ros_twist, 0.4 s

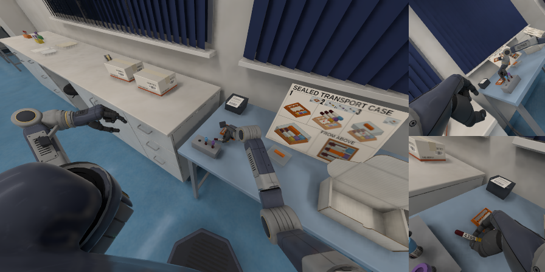R 599 94 20, -5 37 -93, 99 14 0, 1, tips 16 34 124, 16 55 125, 7 44 65, -10 41 57, -21 40 52. L 363 491 206, 44 -45 -78, -55 56 -62, 23, tips 15 -20 124, 15 -73 125, 6 -43 74, -10 -41 66, -21 -39 60. Base. Head 20 48. Camera 107 30 596, 62 23 -75, 35 -94 0

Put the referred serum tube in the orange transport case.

right_twist: {linear: {x: 0.000, y: 0.001, z: 0.065}, angular: {x: 0.00, y: 0.00, z: 0.00}}
right_gripper: {position: 0.000}
right_thumb: {thumb_x: 0.000, thumb_y: -0.015, thumb_z: 0.005}
right_index: {index_x: -0.003, index_y: 0.015, index_z: 0.005}
right_middle: {middle_x: 0.000, middle_y: 0.001, middle_z: 0.004}
right_ring: {ring_x: 0.000, ring_y: 0.004, ring_z: 0.002}
right_little: {little_x: -0.001, little_y: 0.003, little_z: -0.001}
left_twist: {linear: {x: 0.000, y: 0.000, z: 0.000}, angular: {x: 0.00, y: 0.00, z: 0.00}}
left_gripper: {position: 0.023}
left_thumb: {thumb_x: 0.000, thumb_y: 0.000, thumb_z: 0.000}
left_index: {index_x: 0.000, index_y: 0.000, index_z: 0.000}
left_middle: {middle_x: 0.000, middle_y: 0.000, middle_z: 0.000}
left_ring: {ring_x: 0.000, ring_y: 0.000, ring_z: 0.000}
left_little: {little_x: 0.000, little_y: 0.000, little_z: 0.000}
cmd_vel: {linear: {x: 0.000, y: 0.000}, angular: {z: 0.000}}
head: {pan: 0.00, tilt: 0.00}
